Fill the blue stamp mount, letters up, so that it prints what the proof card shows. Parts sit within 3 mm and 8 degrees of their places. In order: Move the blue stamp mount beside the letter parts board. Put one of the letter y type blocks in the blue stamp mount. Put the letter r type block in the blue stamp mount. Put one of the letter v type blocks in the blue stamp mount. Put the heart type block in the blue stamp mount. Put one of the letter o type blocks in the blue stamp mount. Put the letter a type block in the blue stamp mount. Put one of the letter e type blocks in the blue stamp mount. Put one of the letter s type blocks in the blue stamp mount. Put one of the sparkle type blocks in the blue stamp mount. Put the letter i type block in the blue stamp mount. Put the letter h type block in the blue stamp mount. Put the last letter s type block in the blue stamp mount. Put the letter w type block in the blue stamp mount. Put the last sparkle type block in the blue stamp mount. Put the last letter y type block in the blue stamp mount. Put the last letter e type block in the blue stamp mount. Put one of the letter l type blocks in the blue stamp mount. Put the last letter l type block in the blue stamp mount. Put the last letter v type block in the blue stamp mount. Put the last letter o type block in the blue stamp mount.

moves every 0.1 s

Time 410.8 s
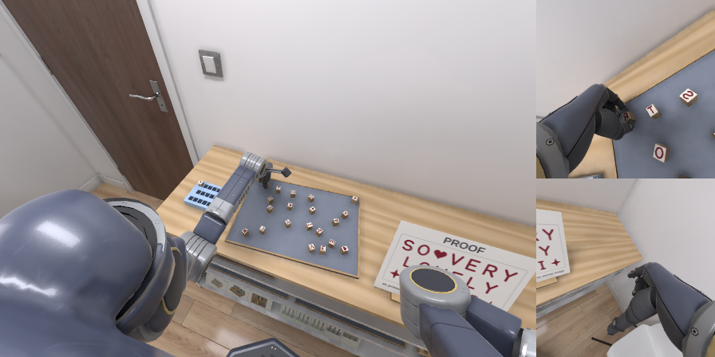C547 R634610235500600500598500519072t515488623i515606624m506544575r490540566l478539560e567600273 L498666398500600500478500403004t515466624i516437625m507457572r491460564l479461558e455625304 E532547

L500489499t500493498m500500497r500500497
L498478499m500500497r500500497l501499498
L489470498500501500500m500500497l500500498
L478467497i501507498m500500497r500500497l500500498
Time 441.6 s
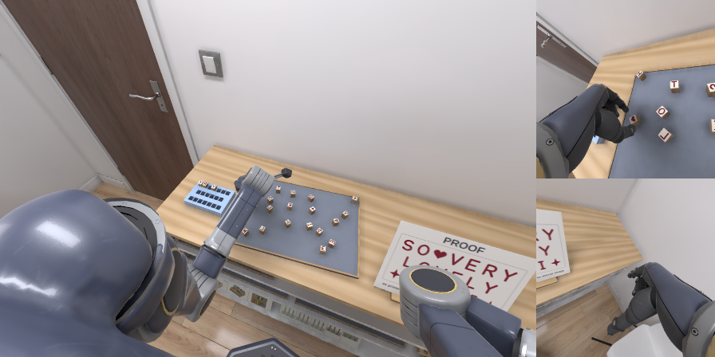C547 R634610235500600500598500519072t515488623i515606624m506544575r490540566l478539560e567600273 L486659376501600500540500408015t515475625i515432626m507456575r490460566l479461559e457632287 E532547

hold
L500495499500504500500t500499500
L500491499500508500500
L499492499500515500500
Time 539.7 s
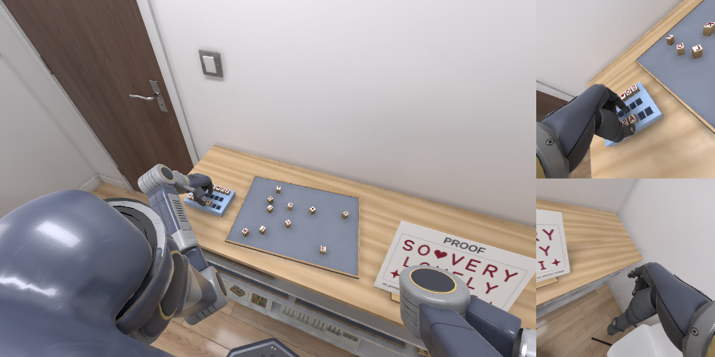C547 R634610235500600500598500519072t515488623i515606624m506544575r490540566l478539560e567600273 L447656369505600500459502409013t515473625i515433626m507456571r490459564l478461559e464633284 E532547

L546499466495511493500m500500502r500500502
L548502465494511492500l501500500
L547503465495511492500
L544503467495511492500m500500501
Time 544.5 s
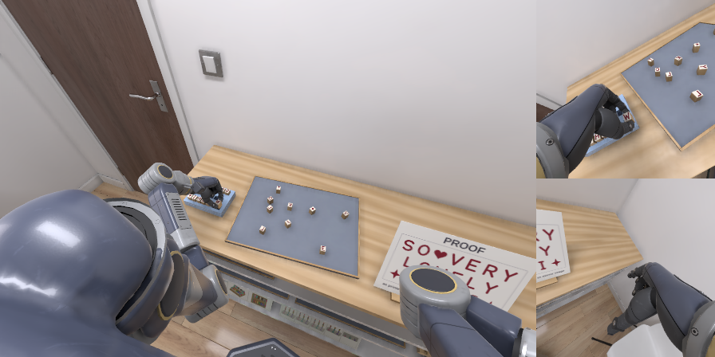C547 R634610235500600500598500519072t515488623i515606624m506544575r490540566l478539560e567600273 L455653366524596489458500409005t515467625i515438626m507456565r490458558l478459552e464632288 E532547

L481506515500494501500
L490507507500497501500
hold
hold
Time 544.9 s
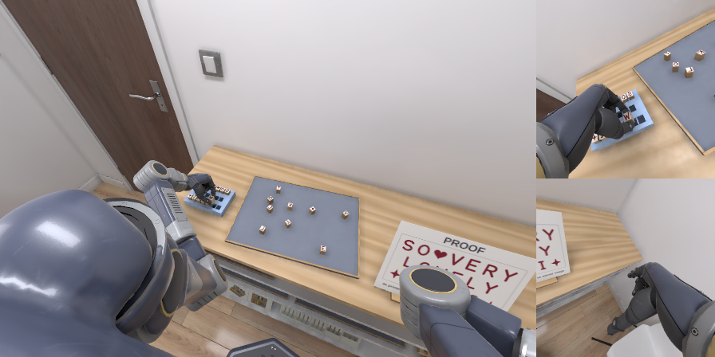C547 R634610235500600500598500519072t515488623i515606624m506544575r490540566l478539560e567600273 L449655371524596490464499407005t515467625i515438626m507456565r490458557l478459552e463631291 E532547

L501499499
hold
hold
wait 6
L500499498
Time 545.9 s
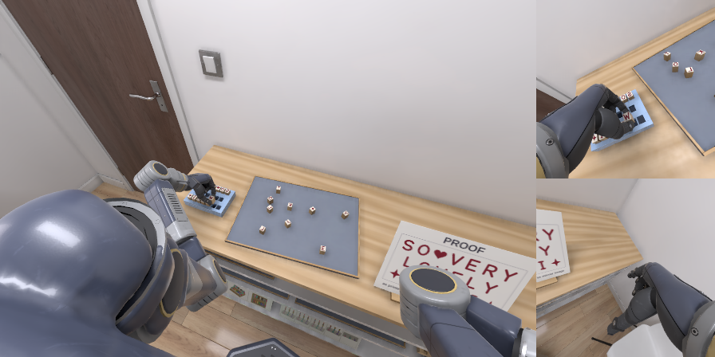C547 R634610235500600500598500519072t515488623i515606624m506544575r490540566l478539560e567600273 L449655371524597490464500407005t515467625i515438626m507456565r490458557l478459552e463631291 E532547

hold
hold
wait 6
L501503500
L501507500
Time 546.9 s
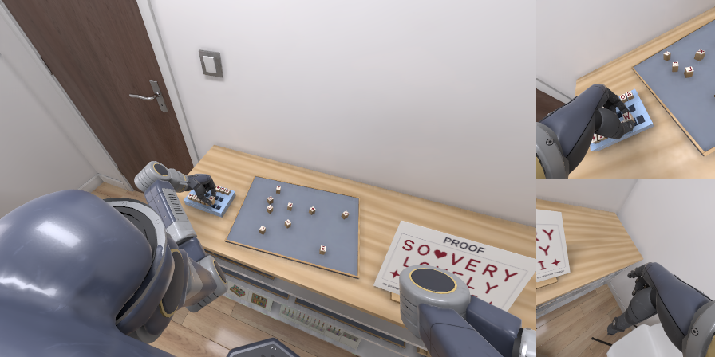C547 R634610235500600500598500519072t515488623i515606624m506544575r490540566l478539560e567600273 L449656371524597490464500407005t515467625i515438626m507456565r490458557l478459552e463631291 E532547

L500509499
L500509499
L500508499
L500507499
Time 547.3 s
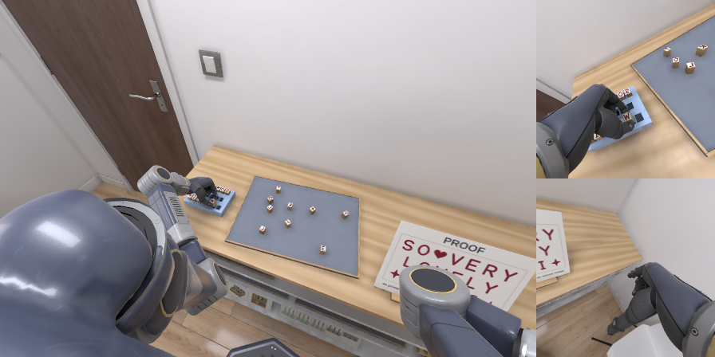C547 R634610235500600500598500519072t515488623i515606624m506544575r490540566l478539560e567600273 L449660371524597490464500407005t515467625i515438626m507456565r490458557l478459552e463631290 E532547

L500506499
L500505499
L500503499
L500502499
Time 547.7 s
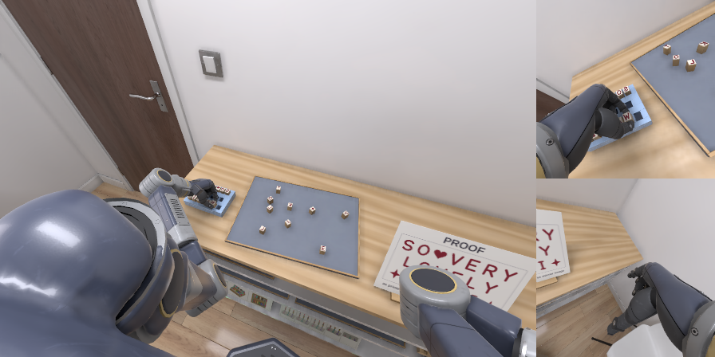C547 R634610235500600500598500519072t515488623i515606624m506544575r490540566l478539560e567600273 L449662371524597490464500407005t515467625i515438626m507456565r490458557l478459552e463632289 E532547

hold
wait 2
Lt500496499i501504499
Lt500501500i500501500
Lt500502500i500498500
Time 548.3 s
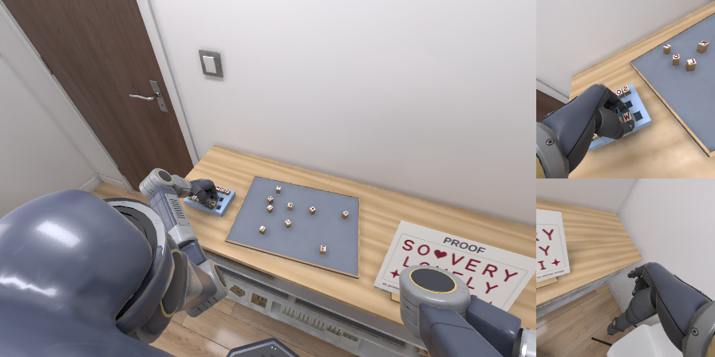C547 R634610235500600500598500519072t515488623i515606624m506544575r490540566l478539560e567600273 L449663371524597490464500407006t515468625i515438626m507456565r490458557l478459552e463632289 E532547

Lt500502500i499497500
Lt500503500i499496500
Lt500505500i500496500m500500502r500500502l500500502
Lt500504500i500498500m500499504l500500503
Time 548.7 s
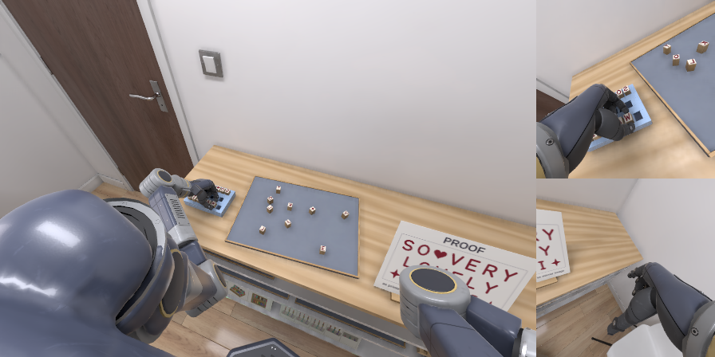C547 R634610235500600500598500519072t515488623i515606624m506544575r490540566l478539560e567600273 L449663371524597490464500407012t515472625i515434626m507456565r490458558l478459553e463632289 E532547

Lt500502499m499499504r500501506l500501503
Lm499499504l500500503
Lt501499500i500501500m500502505r500501505l500500502
L500494499r500500502l500500502
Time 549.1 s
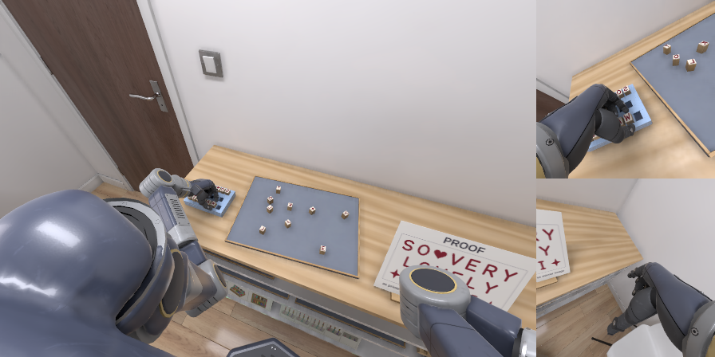C547 R634610235500600500598500519072t515488623i515606624m506544575r490540566l478539560e567600273 L449663371524597490464500407014t515473624i515433626m506455571r490459564l478459557e463632289 E532547

L500484499m500501503r500500502
L511480499501503500500
L530483498501506502500l501500501
L547489497502509504500
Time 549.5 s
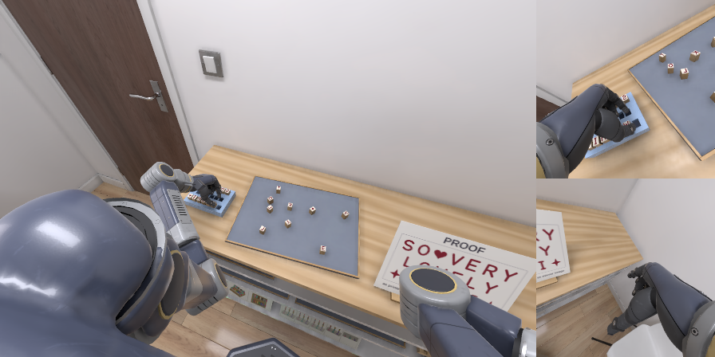C547 R634610235500600500598500519072t515488623i515606624m506544575r490540566l478539560e567600273 L453657371523597490461500408012t515473625i515433626m506457574r490459566l478460558e464632289 E532547

L558496496502511504500l500501501
L562499496502511504500l500501501
L562501496503511504500
L562501496503512503500
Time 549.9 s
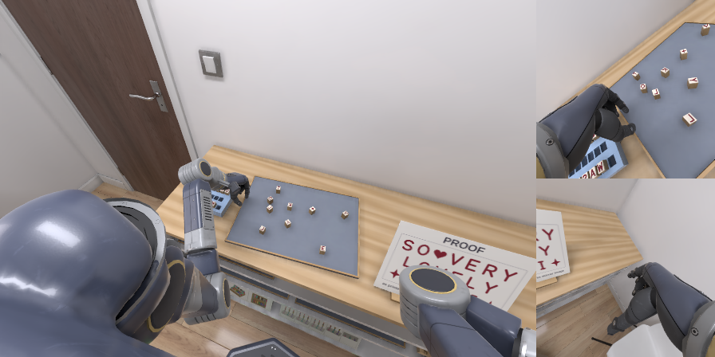C547 R634610235500600500598500519072t515488623i515606624m506544575r490540566l478539560e567600273 L478655370515598490447499415012t515473625i515433626m506457574r490459566l478461559e467633283 E532547

L562501496503512503500
L561500497504512504500
L561500496504512503500
L562500496504511503500e514496508
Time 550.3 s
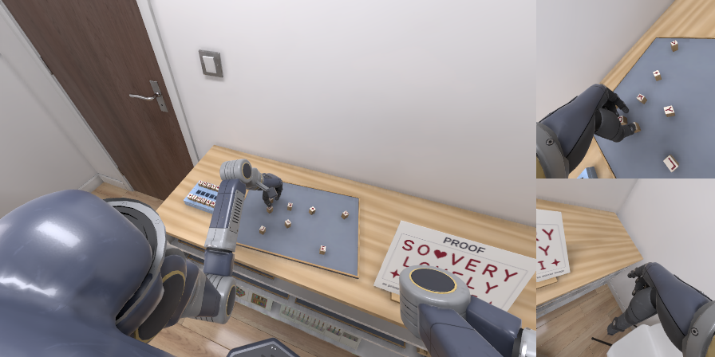C547 R634610235500600500598500519072t515488623i515606624m506544575r490540566l478539560e567600273 L505656368507599493432500426012t515473625i515433626m506457574r490459566l478461559e470632284 E532547

L561500496504511503500
L559500496504511503500
L554501496504510502500
L542504497503508501500
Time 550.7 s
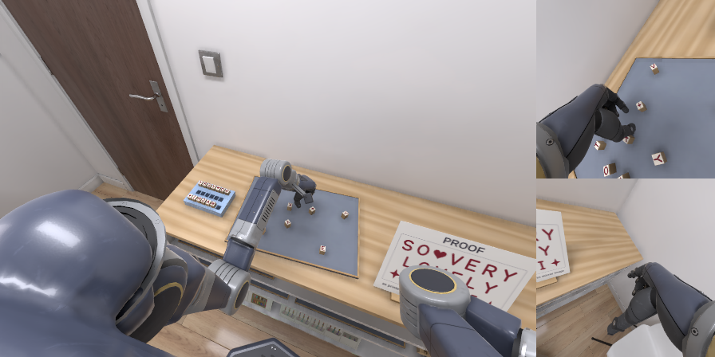C547 R634610235500600500598500519072t515488623i515606624m506544575r490540566l478539560e567600273 L534656367501600498420500440012t515473625i515433626m506457574r490459566l478461559e477630290 E532547

L525510498502505501500
L512510498501503500500
L503505499
hold
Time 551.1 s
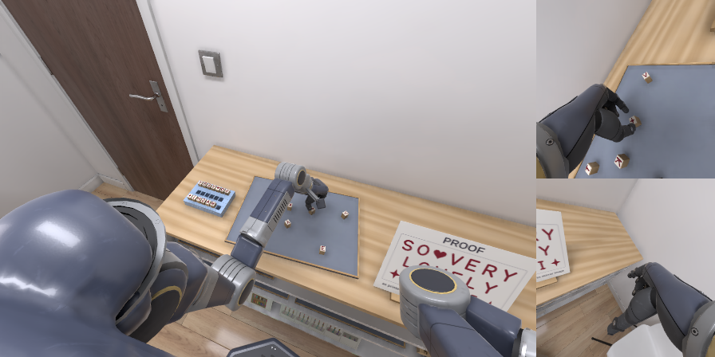C547 R634610235500600500598500519072t515488623i515606624m506544575r490540566l478539560e567600273 L541660366500600500417500445012t515473625i515433626m506457574r490459566l478461559e479629291 E532547

hold
hold
hold
L499499500
hold
L499499500
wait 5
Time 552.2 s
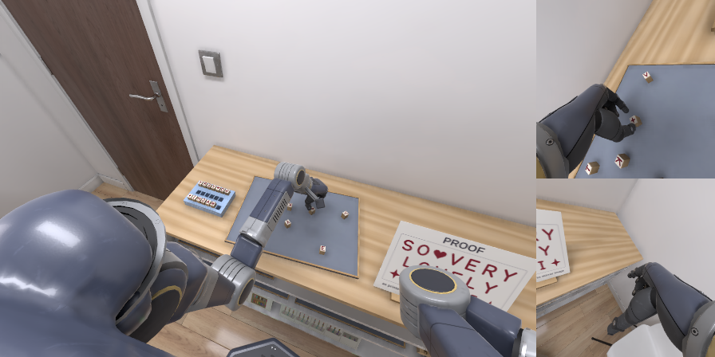C547 R634610235500600500598500519072t515488623i515606624m506544575r490540566l478539560e567600273 L541660367501600500417500444012t515473625i515433626m506457574r490459566l478461559e478629291 E532547

L498506498t500501500i500499500
L498512497
L498515498
L499514499
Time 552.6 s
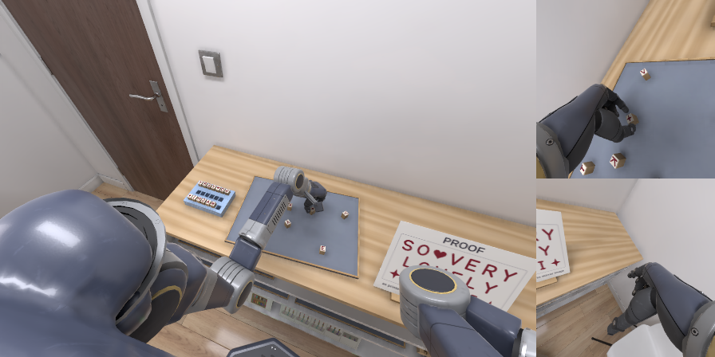C547 R634610235500600500598500519072t515488623i515606624m506544575r490540566l478539560e567600273 L541664366501600500417500444014t515473625i515433626m506456574r490459566l478461559e478630290 E532547

L499508499
hold
hold
Lt500494500i500506500
Li500507500
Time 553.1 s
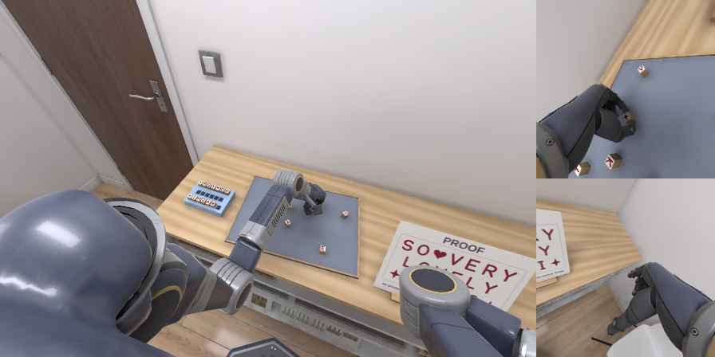C547 R634610235500600500598500519072t515488623i515606624m506544575r490540566l478539560e567600273 L540666366501600500417500444012t515472625i515434626m506456574r490459566l478461559e477630289 E532547

Lt500494500i501508500
Lt500494499i501508499
Lt500496498i501506498
Lt500492497i501509497m500500497r500500497l501500498
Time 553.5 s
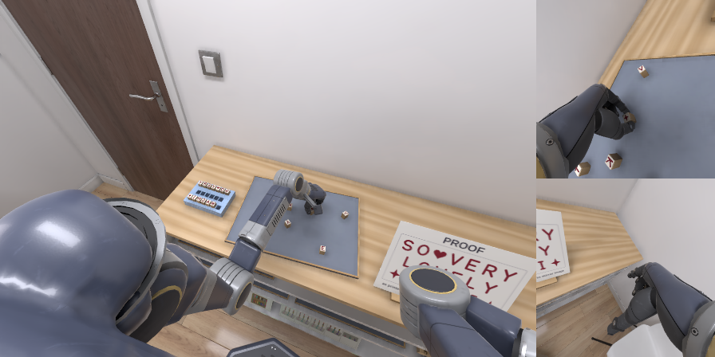C547 R634610235500600500598500519072t515488623i515606624m506544575r490540566l478539560e567600273 L540666366501600500417500444006t515469625i516439626m506456574r490459566l478461559e477630289 E532547

L499498500t501491497i501508497
L499489500m500500497r500500497l501500497
L498479499501499500500m500500497r500500497
L490470499501498500500t501492498m500500497r500500497l500500498
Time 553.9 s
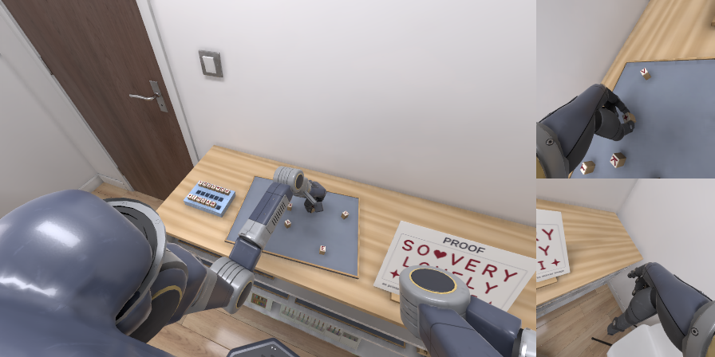C547 R634610235500600500598500519072t515488623i515606624m506544575r490540566l478539560e567600273 L540662366500600501417501444005t515468624i515440626m506456570r490460562l479461556e478630290 E532547

L479467499500496500500m500500497r500500497l500500498
L460478501499492500500
L445492501499489500500m500500497r500499498l500499498
L438499501500488500500
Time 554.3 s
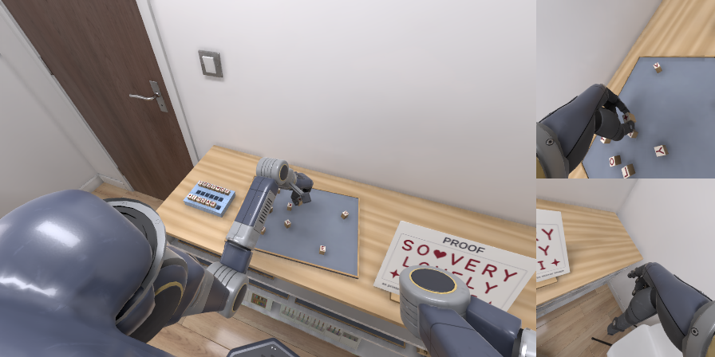C547 R634610235500600500598500519072t515488623i515606624m506544575r490540566l478539560e567600273 L524653367501600500424501435005t515468624i515440626m507456567r490459559l479460554e473631287 E532547

L438500501500488501500
L439500501500488501500m500499499r500499498l500499499
L439499501500488500500
L439500501499488500500
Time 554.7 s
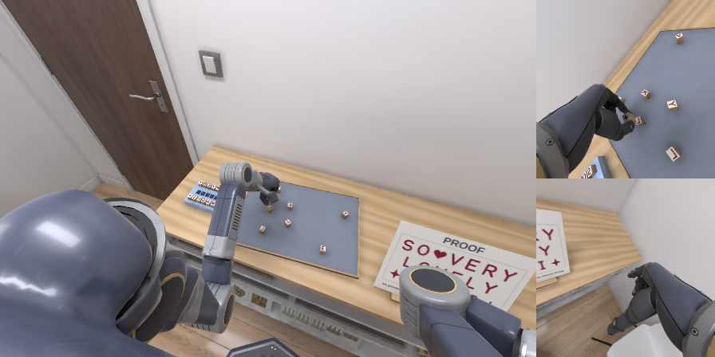C547 R634610235500600500598500519072t515488623i515606624m506544575r490540566l478539560e567600273 L498653368501600501437501422006t515468624i515440626m507455565r490458557l478459552e468633280 E532547

L439500501499488500500
L439499501500488500500
L439499501500488501500
L443499501500488501500
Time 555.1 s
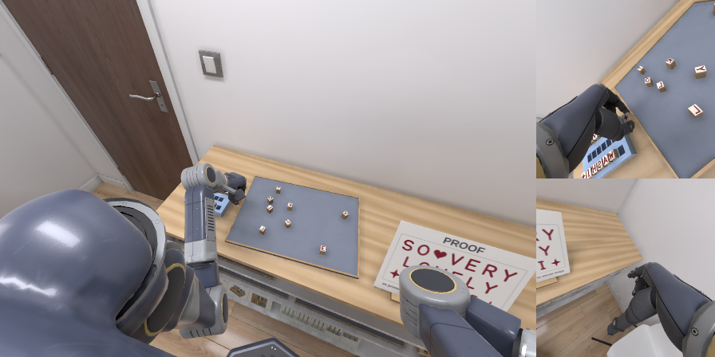C547 R634610235500600500598500519072t515488623i515606624m506544575r490540566l478539560e567600273 L471653368501600500453500412006t515468624i515440626m507455565r490458557l478459552e466634278 E532547

L450500500500490500500
L464504500500493500500
L478508500500496501500
L490506500500498501500
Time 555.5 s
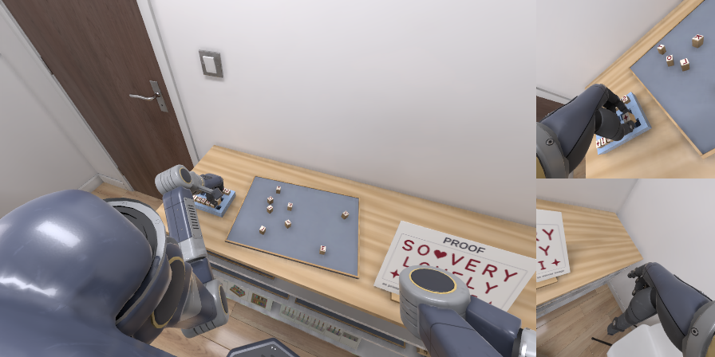C547 R634610235500600500598500519072t515488623i515606624m506544575r490540566l478539560e567600273 L455654369501600500462500407006t515468624i515440626m507455565r490458557l478459552e465634279 E532547

hold
hold
hold
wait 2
L501500498
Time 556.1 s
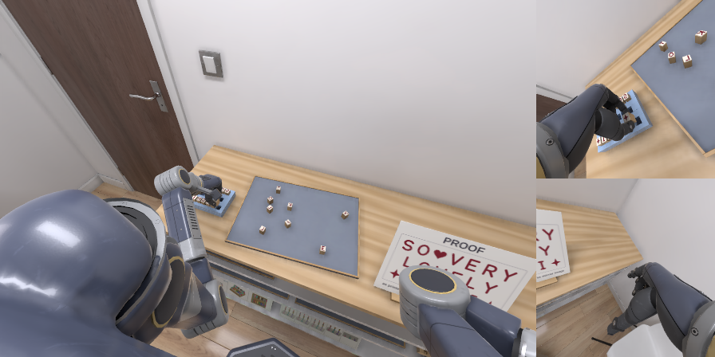C547 R634610235500600500598500519072t515488623i515606624m506544575r490540566l478539560e567600273 L454655369500600500463500407006t515468624i515440626m507455565r490458557l478459552e465634279 E532547

hold
hold
hold
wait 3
L500503500500499500500
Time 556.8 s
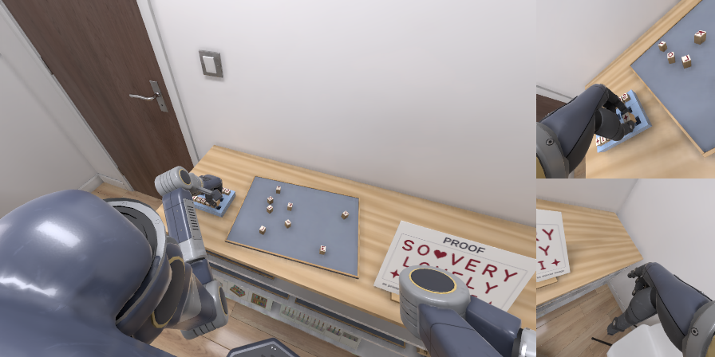C547 R634610235500600500598500519072t515488623i515606624m506544575r490540566l478539560e567600273 L454655369500600500464500407006t515468624i515440626m507455565r490458557l478459552e465634279 E532547

L500507501
L500509500500499500500
L500509500
L500508500
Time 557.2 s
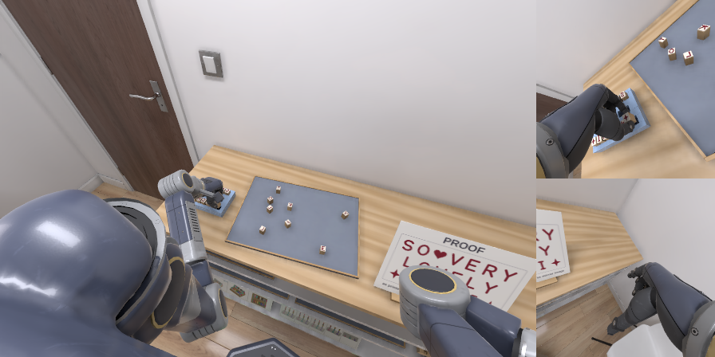C547 R634610235500600500598500519072t515488623i515606624m506544575r490540566l478539560e567600273 L454659369500600500465500406006t515468624i515440626m507455565r490458557l478459552e465634278 E532547

L500507499
L500506499
L500505499
L500504499
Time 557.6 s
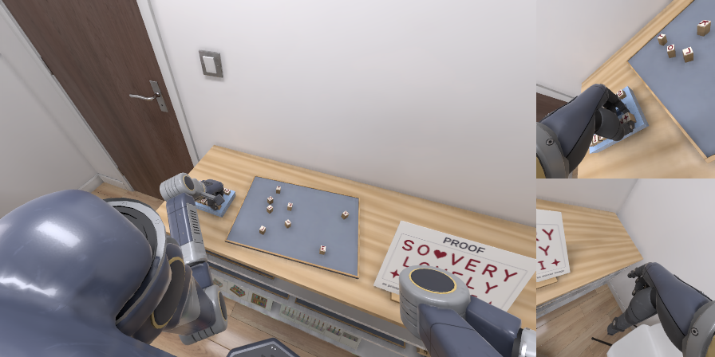C547 R634610235500600500598500519072t515488623i515606624m506544575r490540566l478539560e567600273 L454662369500600500465500406006t515468624i516440626m507455565r490458557l478459552e465634277 E532547

L500503499
hold
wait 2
Lt501496499i501504499
Lt500501500i500501500
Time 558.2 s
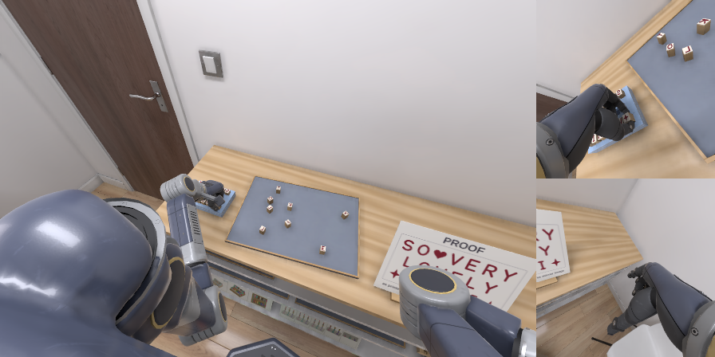C547 R634610235500600500598500519072t515488623i515606624m506544575r490540566l478539560e567600273 L454663369500600500465500406006t515469624i516439626m507455565r490458557l478459552e465634276 E532547

Lt500502500i500499500
Lt500503500i500497500
Lt500503500i499496500
hold
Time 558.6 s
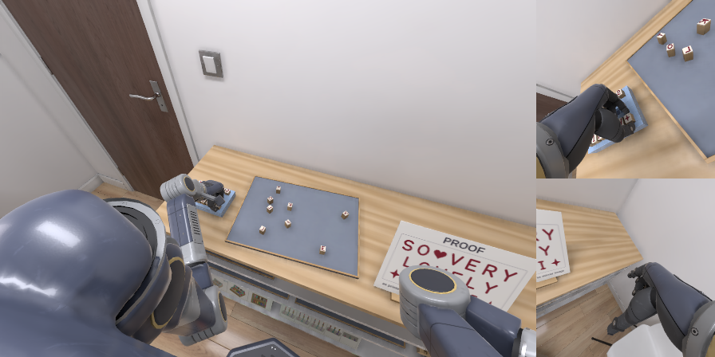C547 R634610235500600500598500519072t515488623i515606624m506544575r490540566l478539560e567600273 L454663369500600500465500406012t515472624i515436626m507455565r490458557l478459552e465634276 E532547

Lt500501500i500497500m500501503r500501502l500500502
L500500499m500501504r500503504l500500503
Lr500501506l500500503
Lm500502504l501502505
